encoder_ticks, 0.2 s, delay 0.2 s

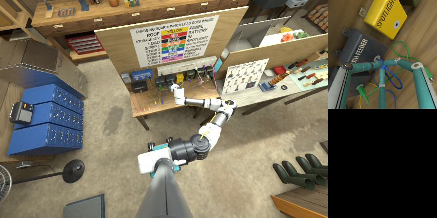R joints 63 60 -90 120 19 -63 -101, 655 -252 85, 72 -2 -70, -70 -2 -72, 6, tips 0 -5 197, 10 5 198, -10 6 198. Torso joints 428. Base. Camera 38 -23 1048, 37 -9 -93, -24 -97 0
2770,2736,1021,3416,2265,1337,904,6,0,-5,197,10,5,198,-10,6,198,428,0,0,2048

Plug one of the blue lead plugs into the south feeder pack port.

2771,2725,1022,3398,2268,1342,901,14,0,-4,197,-18,1,186,18,0,186,428,0,0,2048
